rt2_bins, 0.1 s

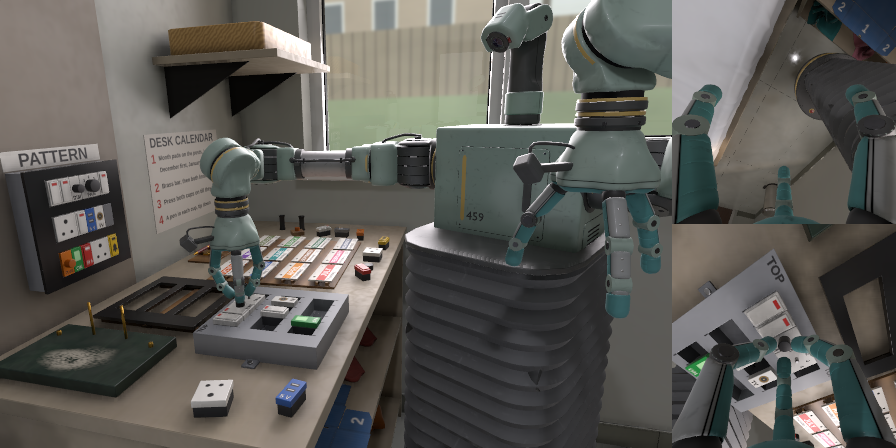R 454 -332 81, 0 0 -100, -51 -86 0, 20, tips 0 -18 146, 15 9 147, -16 9 147. L 360 220 228, 0 0 -100, 0 -100 0, 142, tips 0 82 147, 71 -41 147, -71 -41 147. Base. Camera 860 338 398, -68 -69 -24, -70 71 -3

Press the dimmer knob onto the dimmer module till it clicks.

0 128 128 128 128 128 128 234 128 129 128 127 127 128 130 127 128 128 128 128 128 128 128 0 128 128 128 128 128 128 128 128 128 128 128 128
